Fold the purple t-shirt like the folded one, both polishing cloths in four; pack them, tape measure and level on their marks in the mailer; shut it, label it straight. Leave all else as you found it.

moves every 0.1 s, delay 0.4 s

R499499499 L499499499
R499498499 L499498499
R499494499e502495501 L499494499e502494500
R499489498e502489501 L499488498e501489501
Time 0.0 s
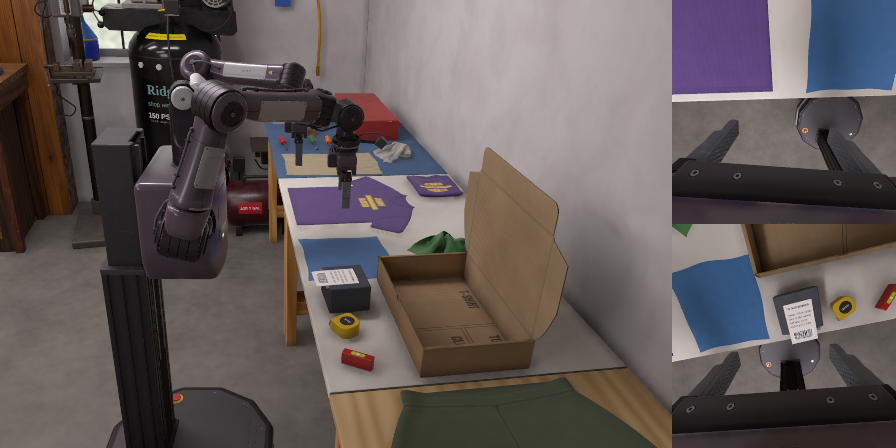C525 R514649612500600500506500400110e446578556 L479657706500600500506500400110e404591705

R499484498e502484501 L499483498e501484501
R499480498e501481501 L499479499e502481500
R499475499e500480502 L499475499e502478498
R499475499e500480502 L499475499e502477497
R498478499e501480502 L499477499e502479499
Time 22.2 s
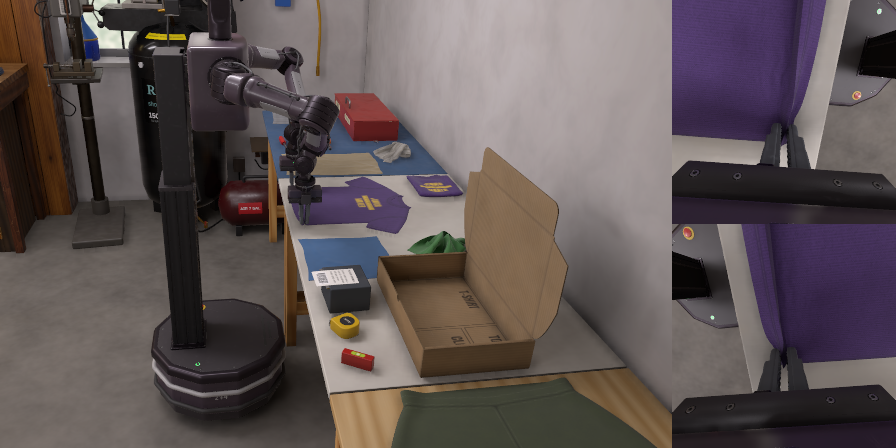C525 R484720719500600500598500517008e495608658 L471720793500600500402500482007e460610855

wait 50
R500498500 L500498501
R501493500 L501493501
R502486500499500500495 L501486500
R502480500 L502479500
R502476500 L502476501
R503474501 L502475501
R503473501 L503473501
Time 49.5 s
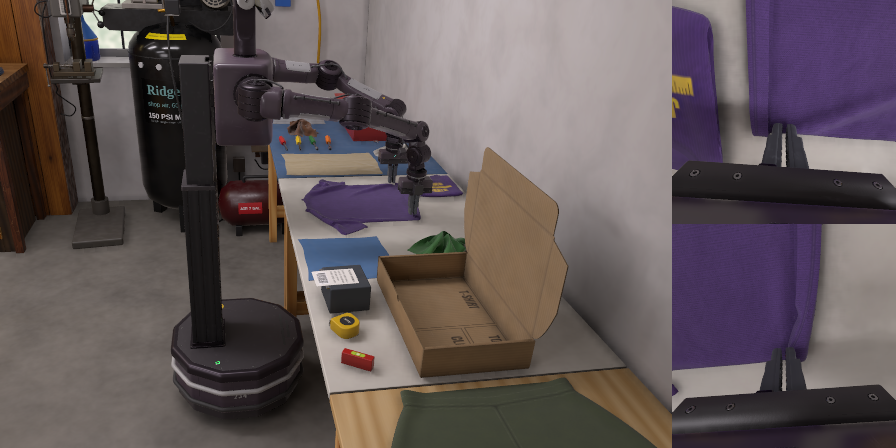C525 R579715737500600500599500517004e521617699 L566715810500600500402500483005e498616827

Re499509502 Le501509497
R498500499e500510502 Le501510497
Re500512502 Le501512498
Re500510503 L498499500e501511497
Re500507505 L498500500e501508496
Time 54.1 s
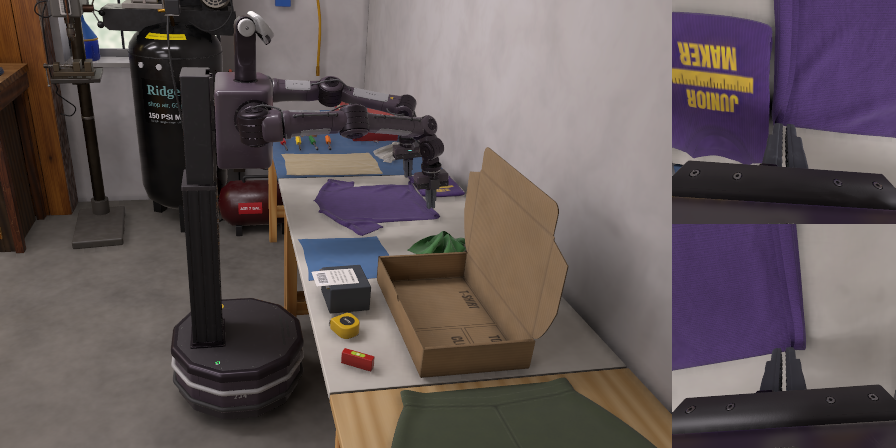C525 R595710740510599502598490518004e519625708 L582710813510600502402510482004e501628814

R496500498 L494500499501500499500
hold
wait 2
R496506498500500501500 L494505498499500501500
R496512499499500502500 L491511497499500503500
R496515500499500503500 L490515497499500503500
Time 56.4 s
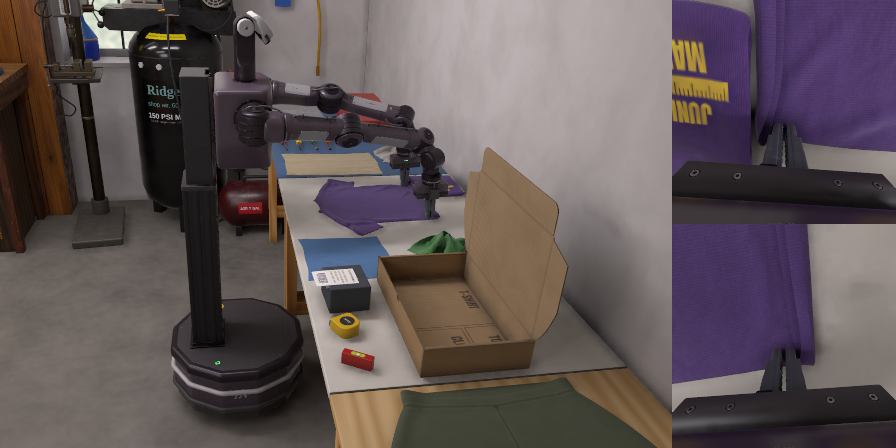C525 R594720740506600502598494518004e517636718 L579720812506600501402506482004e501635810

R494502497500500500515 L494502499500500500508e499504500
L494502499
R495503498499500500507 L494502499500500500507
hold
R495503499500500500507 L495502500500500500507
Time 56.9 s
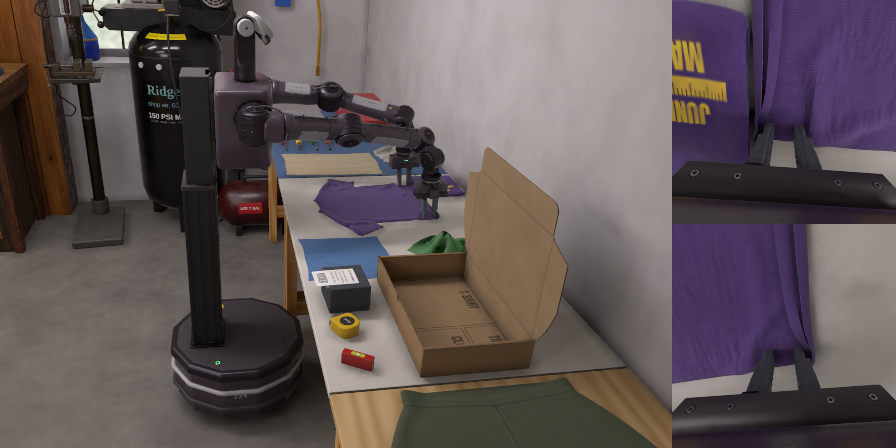C525 R594719740506600502598494518031e517635717 L578720812506600501402506482031e501633814

R495502498
R495502498500500500507 L495502499500500500507
R495502498
R495502499500500500507 L495502499501500500507
R495502499
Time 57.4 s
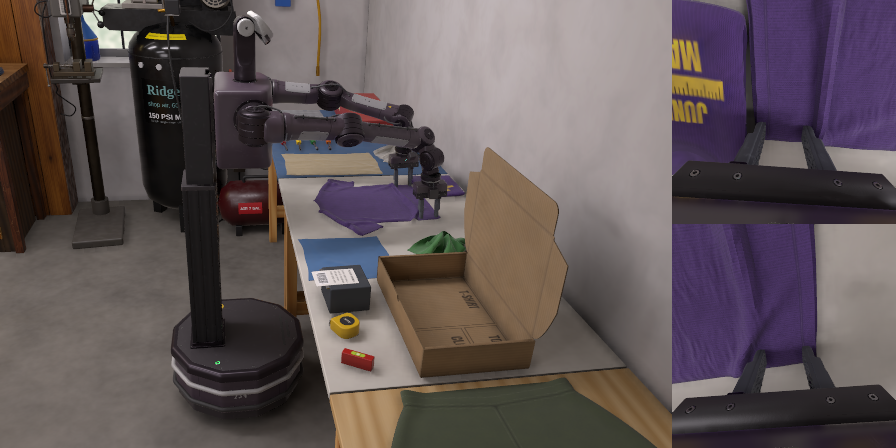C525 R594719740506600501598494518044e517635717 L577720812506600501402506482044e501632816

hold
L496502500
hold
hold
hold
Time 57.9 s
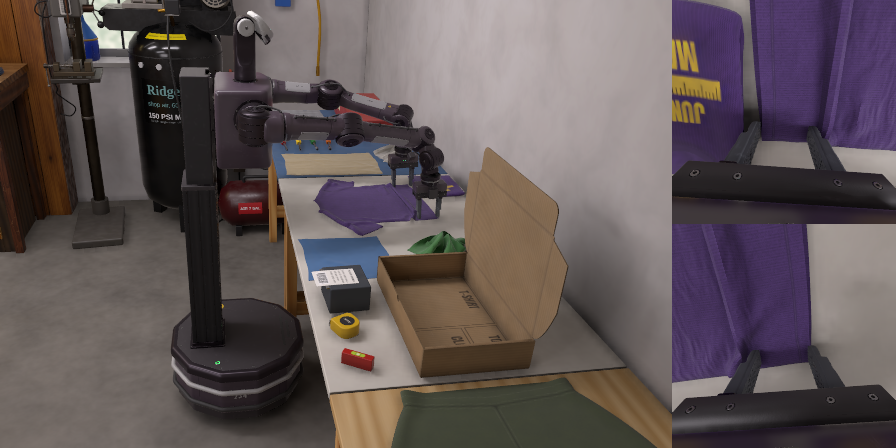C525 R593719740505600501598494518057e517635717 L577720811505600502402506482057e501632817

R495498498 L496497500
R494492498 L496491500
R494485498 L495484499
R493479497 L493480499
R491481497 L493481499
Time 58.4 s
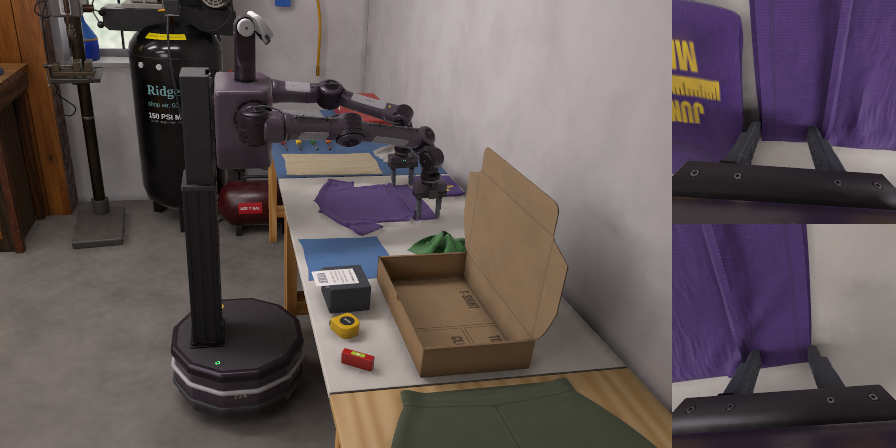C525 R593719740505600501598495518058e517635716 L576719811505600502402505482058e500631818

R490486497 L492486498
R487493496 L489492496e497491509
R482497495500500501500 L483497495499500501500e495492513
R474498494 L475499492e492493519
R467498494500500501500e502490467 L468499488500500501500e490489521
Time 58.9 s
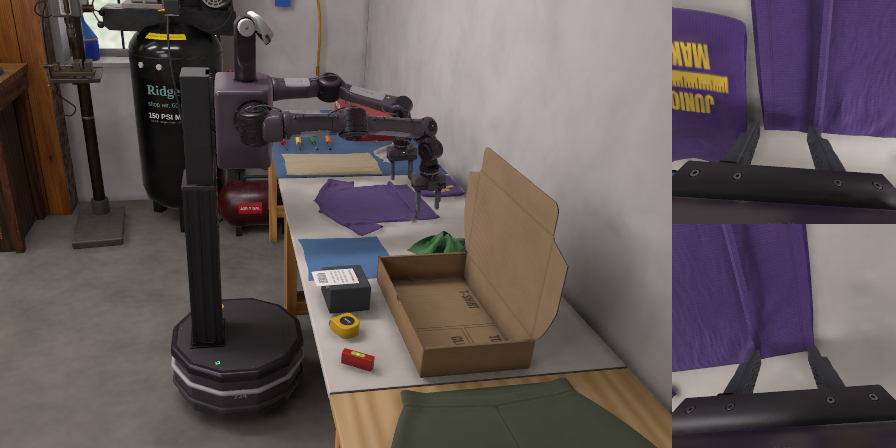C525 R591711739506600501598494518058e520627708 L575711811506600502402506482058e499626824

R460499493e500489467 L462498485500500501500e489491521
R455498492500500501500e498487468 L458498483e488491520
R452499491500500502500e496490470 L455500482499500502500e487490519
R450500491e495494473 L453500482e488494517
R450500491500499502500e494491477 L453500481e489497515
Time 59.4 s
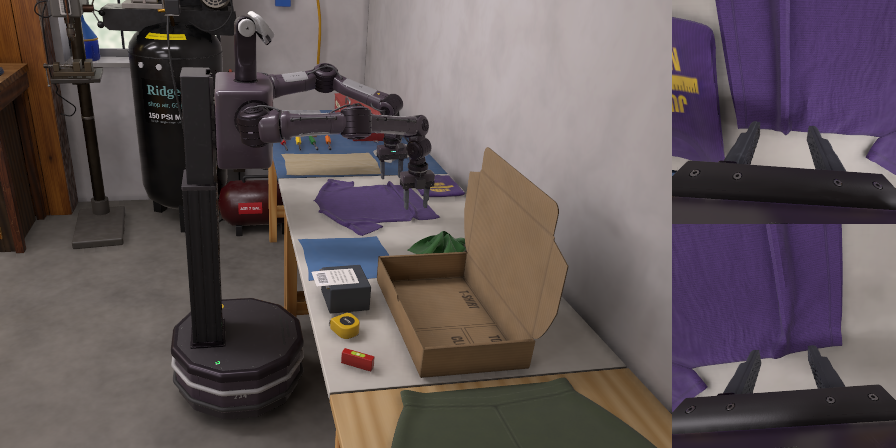C525 R577710737505600501598495518058e520620688 L560710806504600501402505482058e493619837

R451499491499499502500e494491481 L454499481500501502500e491491510
R453499491499500502500e495496483 L455499483e492491507
R458500492e495500484 L459499486499500502500e493496507
R464500493500500502500e496501487 L465500488
R470500494 L471500491
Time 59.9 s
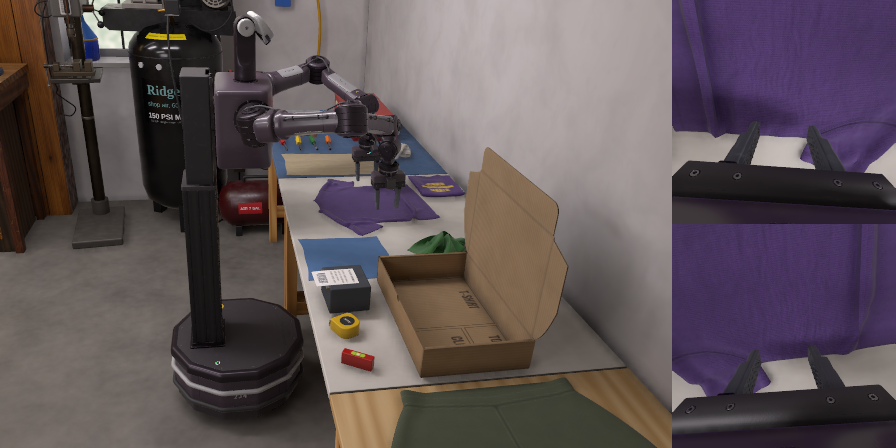C525 R550709733502600501598498518058e516614671 L535710797502600501402502482058e486614847

R474502495 L475502493500500501500
R478505495 L478505495
R480508495 L480508495
R482510496 L483511496
R486512497 L486512497
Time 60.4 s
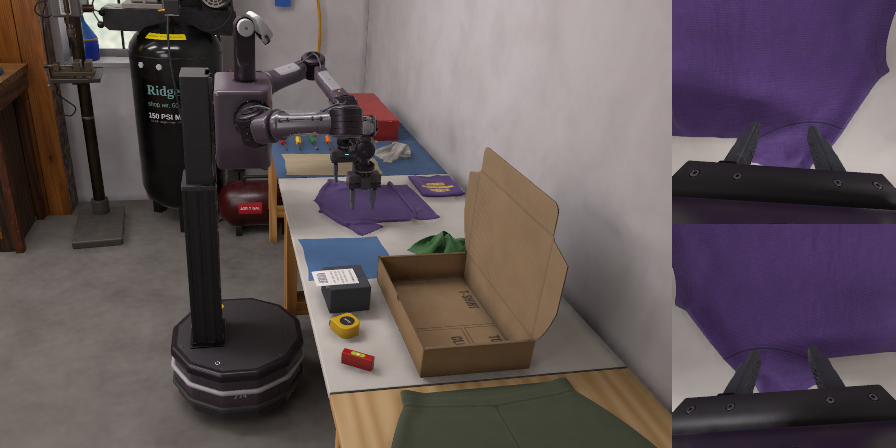C525 R531710731500600500598499518058e513614664 L517710792501600500402501482058e483613852

R491512498 L491512498
R495511499 L496511499
R498511500 L498511500
R500510500 L499509500
R499507499 L499507500
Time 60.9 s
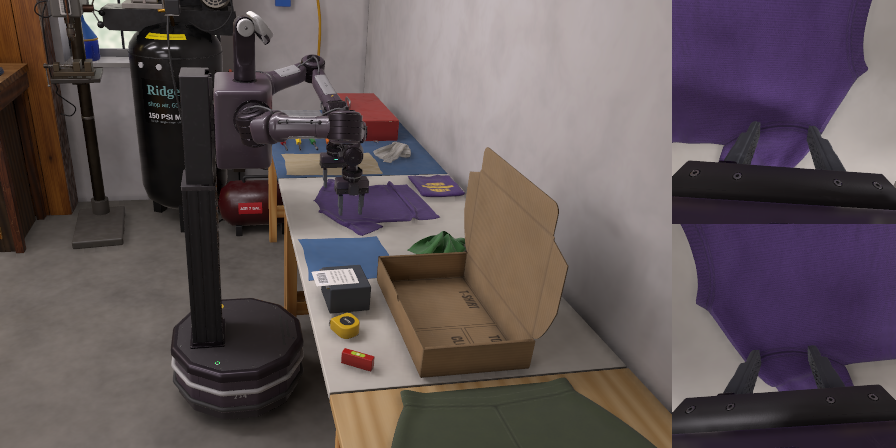C525 R523716729500600500598500518058e513618662 L508716791500600500402500482058e483617852

R497503499 L497504500
R495502499 L495502500
R492502499 L492502499
R488502498e500499500 L489502499
R484502497 L486502499
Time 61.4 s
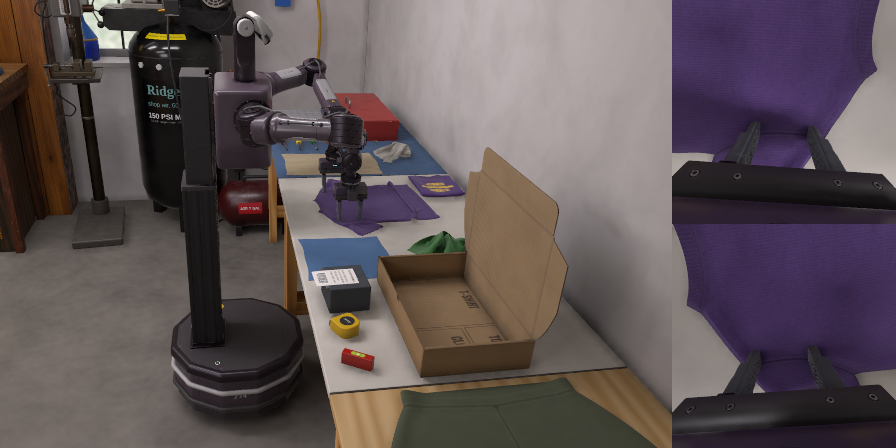C525 R522720729500600500598500518057e513620662 L508720791500600500402500482058e484619852

R482502496 L484502499
R481502496 L483502499e498499502
R480502496 L482502499
R479502496 L481502499
R479502496 L481502499
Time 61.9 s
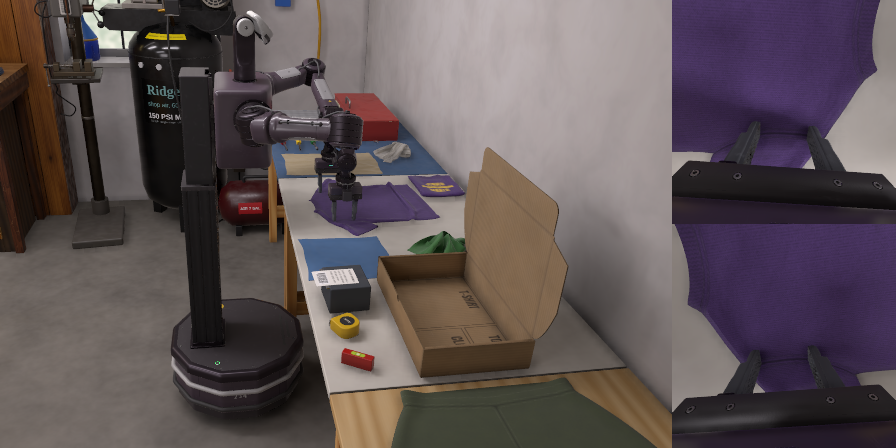C525 R516720728500600500598500518057e513620662 L503720790500600500402500482058e483620853

R481502496 L482502499
R482502496 L483502499
R484502497 L485502499
R486502497e501499502 L487502499
R489502498 L491502500
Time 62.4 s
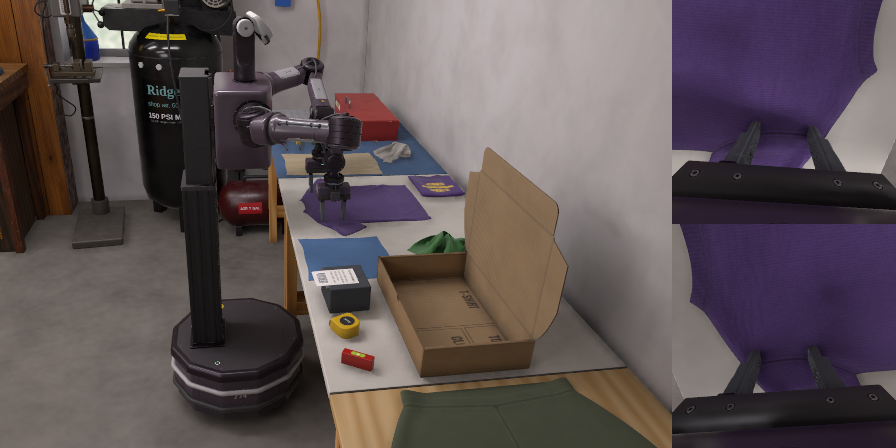C525 R506720727500600501598500518057e512621660 L494720790500600500402500482058e481619855

R493501498 L493501500
R496496499 L496496501
R499490499 L499490501
R500483500 L500483500
R500478500 L500478500
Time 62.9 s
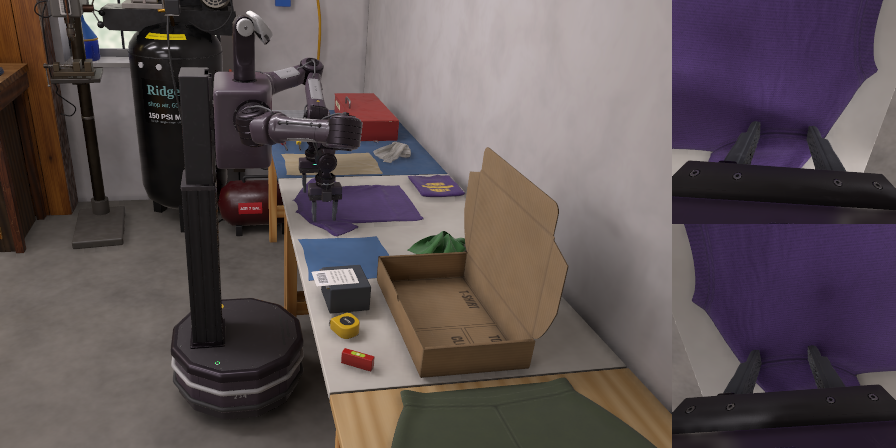C525 R501720726500600501598500518058e513620660 L489720790500600500402500482058e481620855

R501480500 L501480500
R501486500 L500486500
R500493500 L500493500
hold
hold
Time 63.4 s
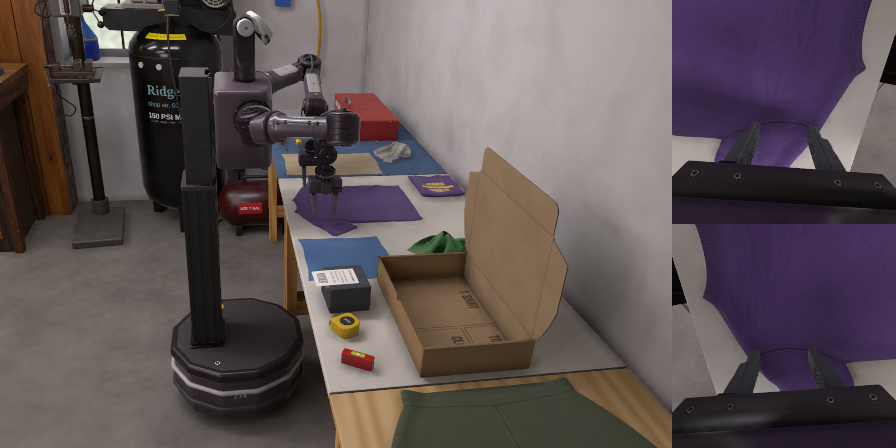C525 R501711726500600500598500518058e511616659 L489711790500600500402500482058e479615857

hold
R499499500
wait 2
L502500500
L503500500e501497498
hold
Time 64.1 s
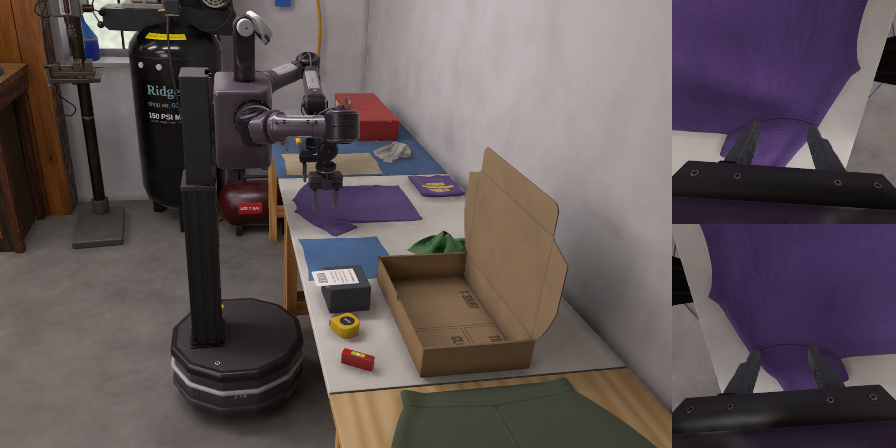C525 R501709726500600500598500518058e511615658 L490710790500600500402500482058e478614857

hold
hold
R499499500 L499498500
R499494500e500492501 L499493500e500495501
R499486500e500484501 L499486500e500487500
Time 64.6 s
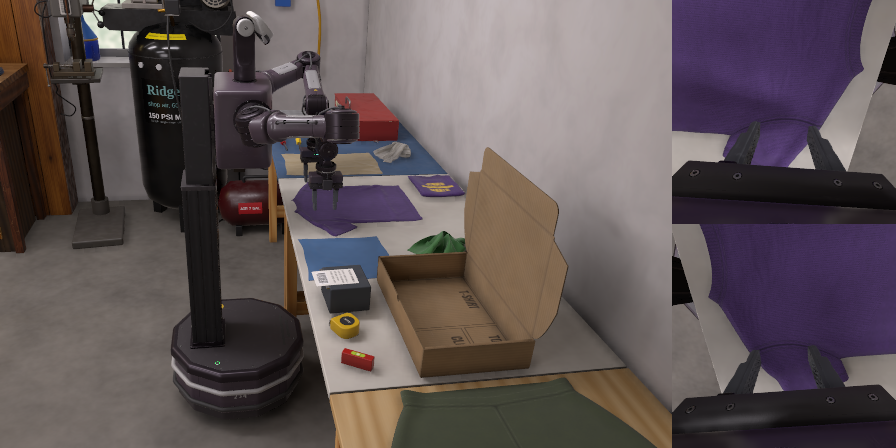C525 R501709726500600500598500518058e511615658 L491710790500600501402500482058e478613856

R499479500e500481500 L499480500e500481500
R499474500e499479499 L499475500e499478501
R499477500e500479500 L499476499e499479500
R499481500e500481500 L499480500e500482500
R499482500e500482500 L499481500e500482500
R499483500e501484500 L499483500e500483500
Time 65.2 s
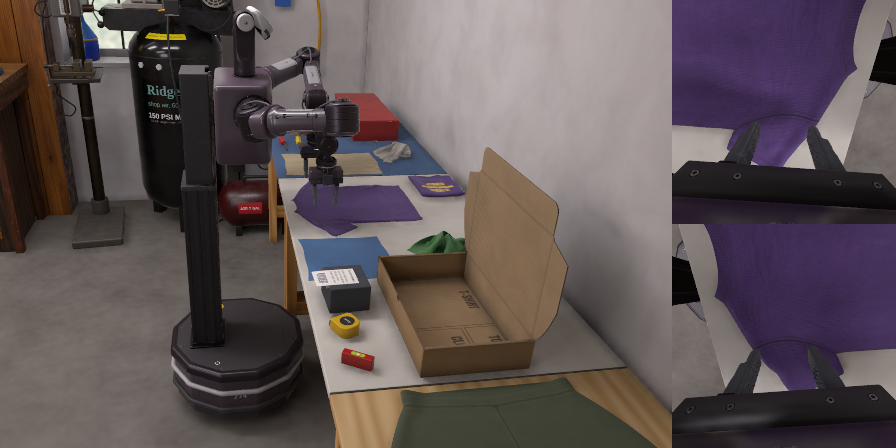C525 R501702726500600500598500518058e510607658 L491702790500600500402500482058e478605857

R499482499e501483500 L499482500e501483500
R499480499e501481500 L499481500e501481500
R499480500e501480501 L499480500e501480500
R499483500e502481502 L499483500e502481499
R499490500e501487502 L499490499e502487500
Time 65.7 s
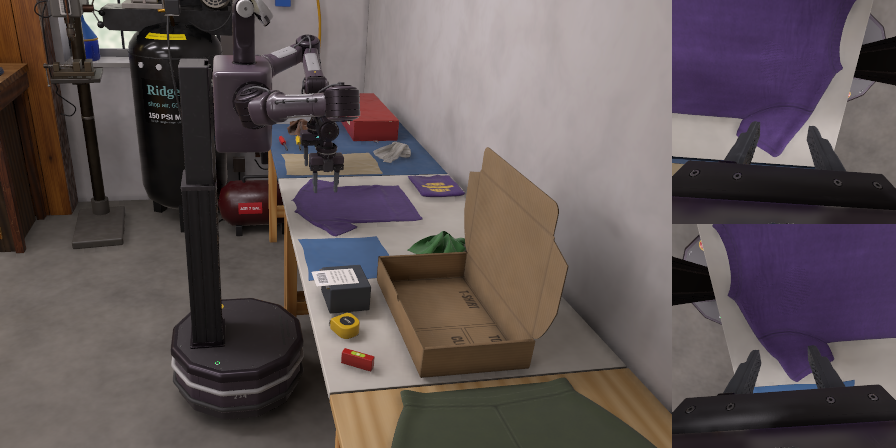C525 R501691726500600500598500518058e510596658 L490691790500600500402500482058e478595857

L499497499
R499499500
hold
hold
hold
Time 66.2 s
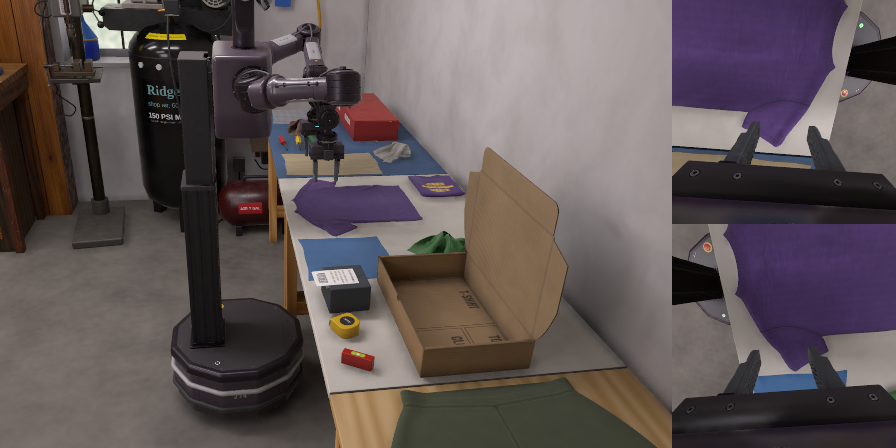C525 R501683726500600500598500518058e511588659 L490683790500600500402500482058e479587856

B500498502
L499499500 B500492510
B500483522
B500473535
B500464546
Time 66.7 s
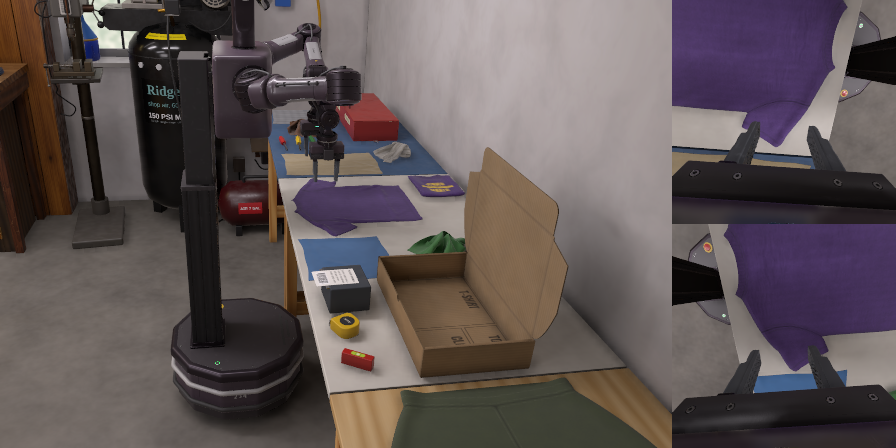C525 R501683726500600500598500518058e511588658 L491683790500600500402500482058e478587856

B500457555
B501452562
B502447568
B502444573
B502443575
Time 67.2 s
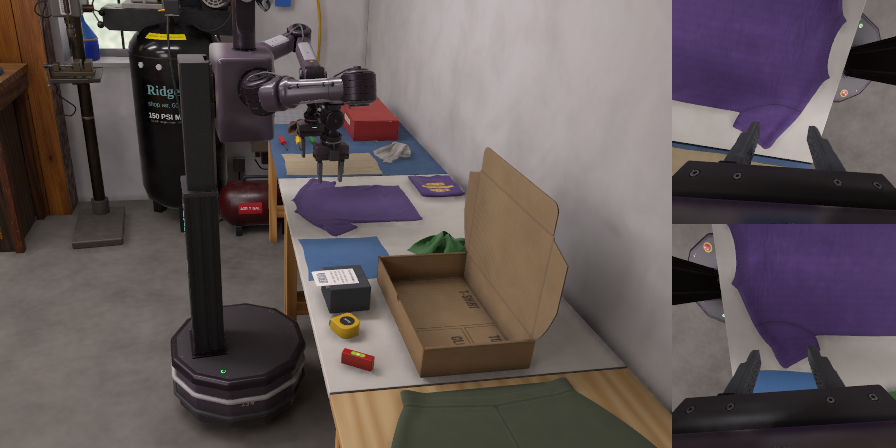C525 R506683723500600500595500532058e526588657 L487683784500600500405500468058e465587848

B502443575
B502444573
B502447568
B501452562
B501459554
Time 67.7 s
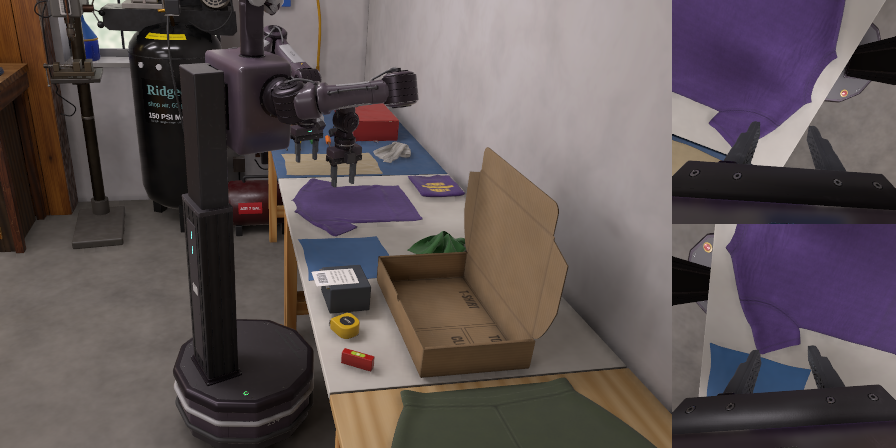C525 R518683718500600500582500557058e555588660 L482683772500600500418500443058e443587827

B501466544
B500474533
B499483522
B500493510
hold
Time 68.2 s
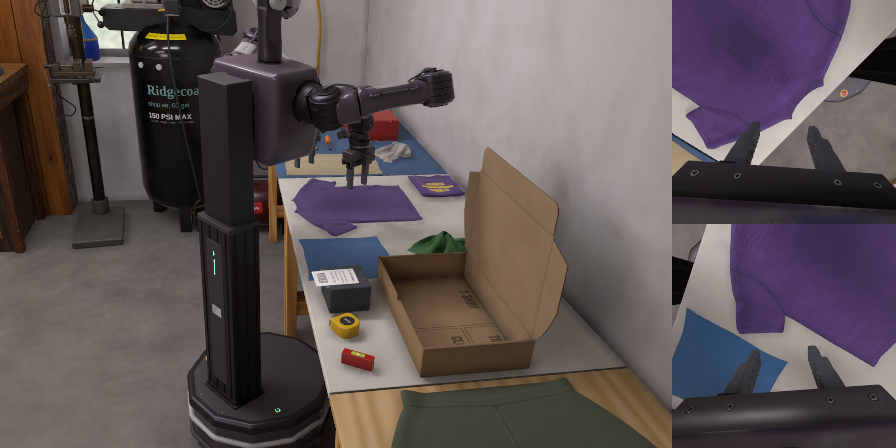C525 R529683717500600500567500574058e577588669 L481683761500600501433500426058e431587806

hold
hold
hold
hold
R504501500500494500497 L502500495500495500497
